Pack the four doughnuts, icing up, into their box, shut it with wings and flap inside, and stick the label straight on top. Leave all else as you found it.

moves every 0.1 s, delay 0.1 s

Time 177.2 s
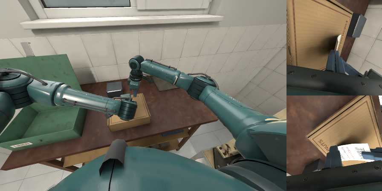C545 R484607357490599498489496401000e555560321 L476606339483569570484428567000e417538295 E487545

R479511494 L502513493502500500500e507506502
R485514494e488502498 L501507496e504503502
R487515493
R491513496
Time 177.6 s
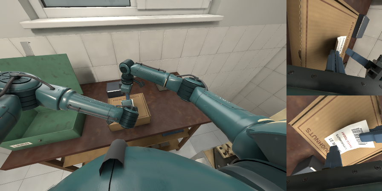C545 R474611355490599498489497401000e546561320 L476610336483567572484426565000e419541295 E487545

R495512497 L500501500
R498511499
R499510500
R500506500
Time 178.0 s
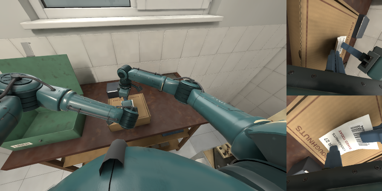C545 R471617353490599498489497401000e543564319 L476611337482567572484426565000e419541295 E487545

hold
hold
L500500500500500500516
hold
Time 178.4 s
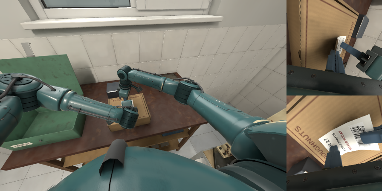C545 R471617354490599498489497401000e543564319 L476611337482567572484426565000e419541296 E487545

hold
L500500500
L500499499
L502494492
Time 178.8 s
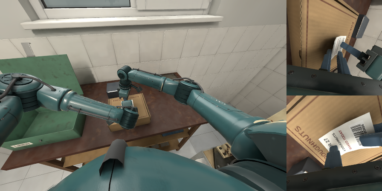C545 R471617354490599498489497401000e543564319 L476611337482567572484426565016e419542296 E487545

L502488484
L493486480
R500504500 L481487481
R501498497 L469487482
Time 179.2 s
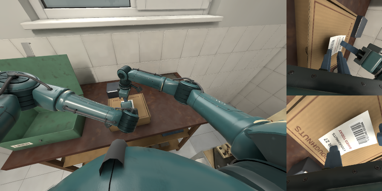C545 R471617354490599498489497401000e543564319 L476607331482567572484426565016e417540295 E487545

R502492492 L460488482500500500503e464483483
R504490484 L456487483
R506493478 L455486486500500500516
R505502481 L454485492
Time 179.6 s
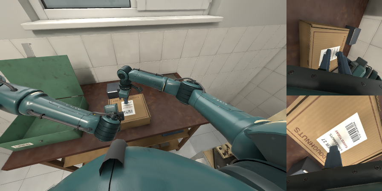C545 R472616350490599498489497401000e546564319 L461602323483567573484425565019e402534288 E487545

R503507489 L454484497499500501524
R501510495 L454483500
R501510498 L456484502500499500516
L464486502
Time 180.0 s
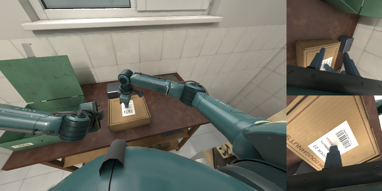C545 R473618344490599498489497401000e550567318 L439595321483567572485426565056e379526266 E487545

R500503500 L474490502
L486495502
hold
hold
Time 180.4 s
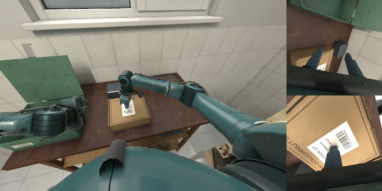C545 R473619344490599498489497401000e550567318 L429591321483567572484426565060e374525257 E487545

hold
R501497496499506500500
R503492490499513500500
R505491483499517500500
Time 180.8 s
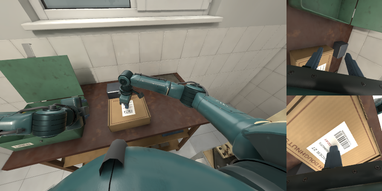C545 R474617342489599498480496402000e551568318 L429591321482567572484426565060e375525257 E487545

R506494479500518500500
R506501483500519500500
R504507490500518500500
R502511495499511500500
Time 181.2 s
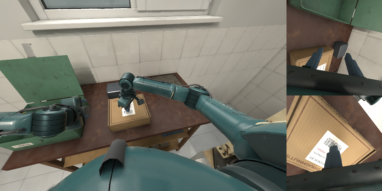C545 R476617335489599501454496411000e555571317 L429591321482567572484426565060e375525257 E487545

R500510498
R500507500
hold
hold
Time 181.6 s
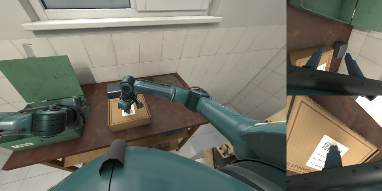C545 R476619335489599501451496413000e555572316 L429591321482567572484426565060e374525258 E487545

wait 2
R500499501500507500513
R500495501501514500527
R500493501501517501500
R501493501501517501528
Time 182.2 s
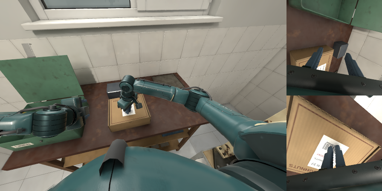C545 R476618335489599503443496418012e555573316 L429591321482567572484426565060e375525257 E487545

R501496501501518501500
R501499501501518500518
R500501501501517500500
R500501501502517500500
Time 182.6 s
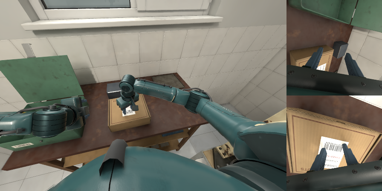C545 R477616336490599507421496438048e555574315 L429591321482567572484426565060e375525257 E487545

R501503501502518500500e499502499
R501505501502516500500
R500508501501510500500
R500510500
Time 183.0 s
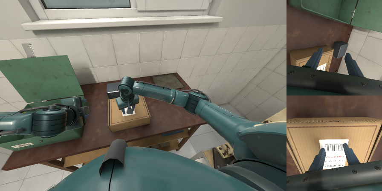C545 R477618336492599512409498459048e555576314 L429591321482567572484426565060e375525257 E487545

R500507500
hold
hold
hold
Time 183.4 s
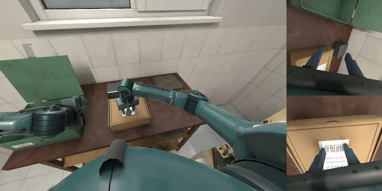C545 R477619336492599513408498460048e554576314 L429591321482567572484426565060e374525258 E487545

R500506500500500498500
R500506500501500496500
R500505500501499496500
hold
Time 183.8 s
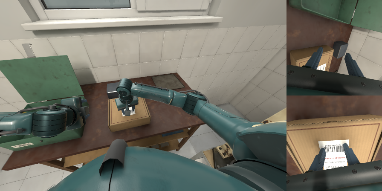C545 R477619336496599514408502460048e552575315 L429591321482567572484426565060e374525258 E487545

hold
R501505500
R500500501
R499495505
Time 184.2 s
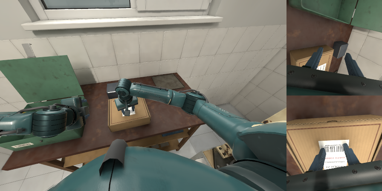C545 R477619336496599514408502460048e552575315 L429591321482567572484426565060e374525257 E487545

R496494518500500500500
R493497528
R495505522
R498510510
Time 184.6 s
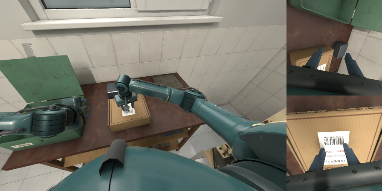C545 R475617344497599514408502460048e549572316 L429591321482567572484426565060e375525257 E487545

R500508501
R500506500
hold
hold
R500506500499500502500
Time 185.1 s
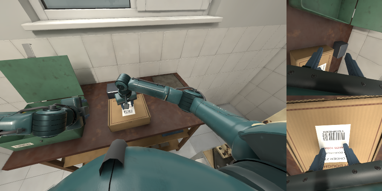C545 R475618346496599514408502460048e548573316 L429591321482567572484426565060e374525258 E487545

R500506500499500504500
R500506500499500503500
hold
R500506500
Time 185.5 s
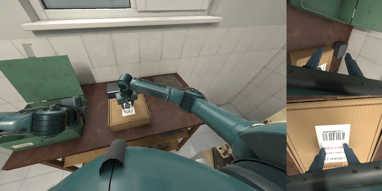C545 R475618346492599513408498460048e550573316 L429591321482567572484426565060e374525258 E487545

R500505500
R500500501
R499496505
R495495518
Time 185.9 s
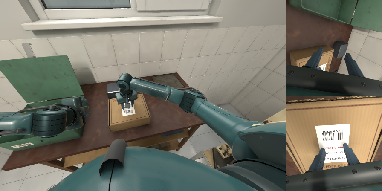C545 R475618346493599512408498460048e550573316 L429591321482567572484426565060e375525257 E487545

R493498528
R494505522
R498509510
R500507501
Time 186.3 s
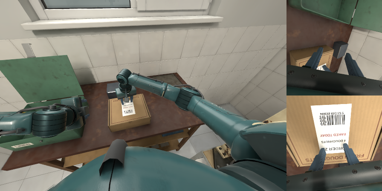C545 R473618354492599512408498460048e545571316 L429591321482567572484426565060e375525257 E487545

R500507500
hold
hold
R500507500501500498500
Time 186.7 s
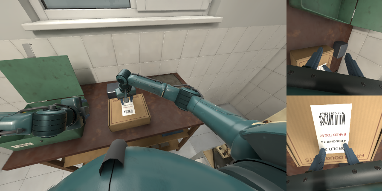C545 R472618355493599513408498460048e545571317 L429591321482567572484426565060e374525258 E487545

R500506501501500496500
R500506501500500497500
hold
hold
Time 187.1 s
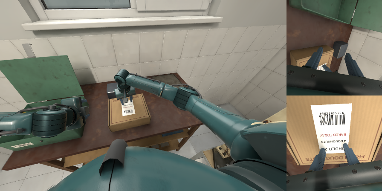C545 R472618355496599513409502460048e543570317 L429591321482567572484426565060e374525258 E487545

R500492501
R502477500e504488506
R511464497
R524463492501500499504
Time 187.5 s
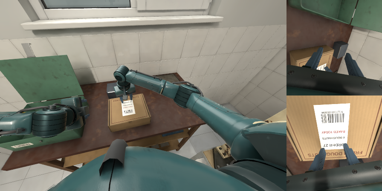C545 R473612354497599513408502460048e544567317 L429591321482567572484426565060e375525257 E487545

R537472489
R545482487500500500503
R549489486
R550490485499500500503e550497494
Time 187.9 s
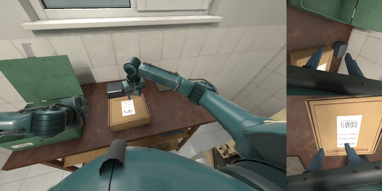C545 R489601350496599514409502460055e558565319 L429591321482567572484426565060e375525257 E487545

R549491485e550492492
R547491486e548490490
R540493488e539490490
R529494491
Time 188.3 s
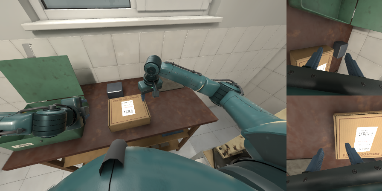C545 R511597343496599514409502460058e583562315 L429591321482567572484426565060e374525257 E487545

R516497494
R506500498500500499503
hold
hold
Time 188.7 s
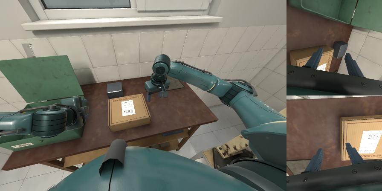C545 R515596342497599514409503460061e587561313 L429591321482567572484426565060e375525257 E487545

hold
hold
hold
hold
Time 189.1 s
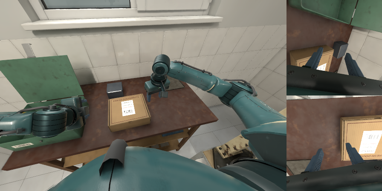C545 R515596342497599514409503460061e586561313 L429591321482567572484426565060e375525257 E487545

hold
hold
hold
hold
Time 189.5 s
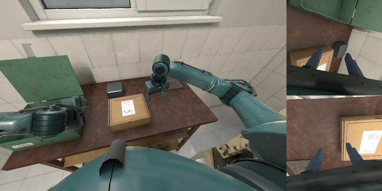C545 R515596342497599514409503460061e586561313 L429591321482567572484426565060e375525257 E487545

done
